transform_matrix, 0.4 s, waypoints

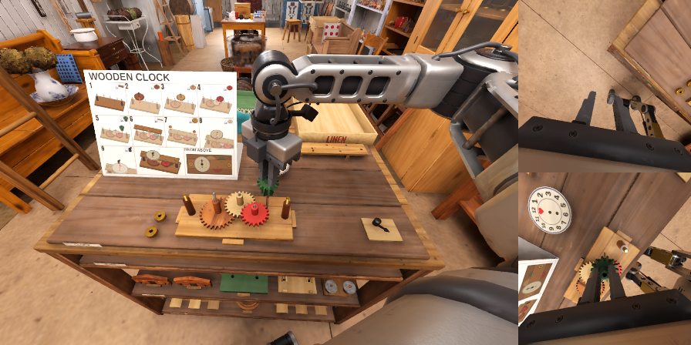R 384 -166 152, 0 0 -100, -94 -34 0, 15. L 413 391 188, 0 0 -100, 4 -100 0, 32. Base. Head -23 45. Camera 115 -31 466, 65 -27 -71, -39 -92 0
right matrix: 0.342 -0.940 0.001 0.384 -0.940 -0.342 0.001 -0.166 0.000 -0.001 -1.000 0.152; gripper: 0.015
left matrix: 0.999 0.039 0.000 0.413 0.039 -0.999 -0.003 0.391 0.000 0.003 -1.000 0.188; gripper: 0.032
base: 0.000 0.000 0.000
head: -0.397 0.785

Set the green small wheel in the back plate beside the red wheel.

right matrix: 0.342 -0.940 0.001 0.383 -0.940 -0.342 0.000 -0.166 0.000 -0.001 -1.000 0.119; gripper: 0.000
head: -0.394 0.785
